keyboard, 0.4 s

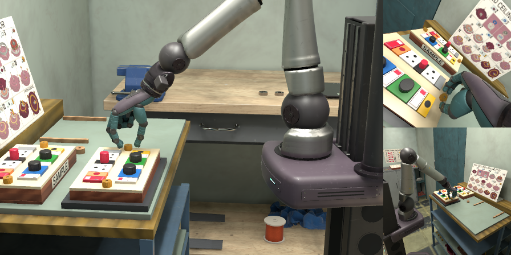R -154 470 1430, 0 100 0, -100 0 0, 26, tips 15 26 124, 23 67 125, 7 68 125, -10 40 66, -21 39 59. Base. Camera 547, 0 29 96, 100 0 0

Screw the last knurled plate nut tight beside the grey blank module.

> d1 s2 q19
